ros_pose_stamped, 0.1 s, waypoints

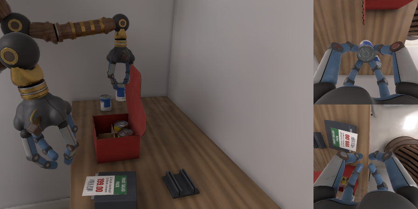R 490 -343 153, 21 0 -98, -69 71 -15, 32, tips 0 -26 179, 25 0 179, 0 25 178, -26 0 179. L 750 188 181, 0 -8 -100, -71 -70 5, 49, tips 0 45 179, 44 0 179, 1 -24 178, -25 0 178. Base. Camera 545 -928 532, 31 88 -37, 95 -31 6
right_pose: {position: {x: 0.4904, y: -0.3427, z: 0.1530}, orientation: {x: -0.377, y: 0.920, z: -0.040, w: 0.098}}
right_gripper: {position: 0.0316}
right_thumb: {thumb_x: 0.0000, thumb_y: -0.0261, thumb_z: 0.1790}
right_index: {index_x: 0.0254, index_y: -0.0002, index_z: 0.1788}
right_middle: {middle_x: -0.0002, middle_y: 0.0251, middle_z: 0.1784}
right_ring: {ring_x: -0.0257, ring_y: -0.0003, ring_z: 0.1790}
left_pose: {position: {x: 0.7503, y: 0.1876, z: 0.1807}, orientation: {x: 0.922, y: -0.386, z: 0.016, w: 0.035}}
left_gripper: {position: 0.0494}
left_thumb: {thumb_x: 0.0000, thumb_y: 0.0447, thumb_z: 0.1790}
left_index: {index_x: 0.0436, index_y: 0.0004, index_z: 0.1787}
left_middle: {middle_x: 0.0005, middle_y: -0.0243, middle_z: 0.1779}
left_ring: {ring_x: -0.0249, ring_y: 0.0001, ring_z: 0.1777}
base: {forward: 0.0000, left: 0.0000, turn_left: 0.000}

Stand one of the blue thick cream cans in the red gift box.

right_pose: {position: {x: 0.4933, y: -0.3427, z: 0.1517}, orientation: {x: -0.376, y: 0.921, z: -0.040, w: 0.098}}
right_thumb: {thumb_x: 0.0000, thumb_y: -0.0262, thumb_z: 0.1784}
right_index: {index_x: 0.0258, index_y: -0.0003, index_z: 0.1789}
right_middle: {middle_x: -0.0002, middle_y: 0.0255, middle_z: 0.1785}
right_ring: {ring_x: -0.0257, ring_y: -0.0003, ring_z: 0.1784}
left_pose: {position: {x: 0.7529, y: 0.1876, z: 0.1793}, orientation: {x: 0.921, y: -0.388, z: 0.012, w: 0.032}}
left_gripper: {position: 0.0351}
left_thumb: {thumb_x: 0.0000, thumb_y: 0.0315, thumb_z: 0.1744}
left_index: {index_x: 0.0253, index_y: 0.0026, index_z: 0.1725}
left_middle: {middle_x: 0.0031, middle_y: -0.0104, middle_z: 0.1709}
left_ring: {ring_x: -0.0128, ring_y: 0.0038, ring_z: 0.1717}
